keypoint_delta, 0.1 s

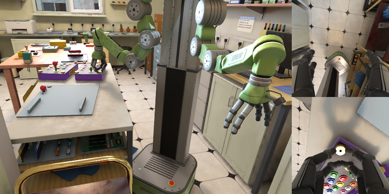R -327 419 1382, -9 99 11, -79 0 -61, 17, tips 18 -16 145, 18 18 145, -18 4 140, -18 -4 140. L 365 356 588, 0 100 0, -93 0 -37, 126, tips 18 74 147, 18 -74 147, -18 -74 147, -18 74 147. Base. Camera 494, 1 41 91, 100 -3 0

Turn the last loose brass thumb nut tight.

R500498499508500488522501527t500540471i500445453m500461465r500539465 L500500500 B500500500
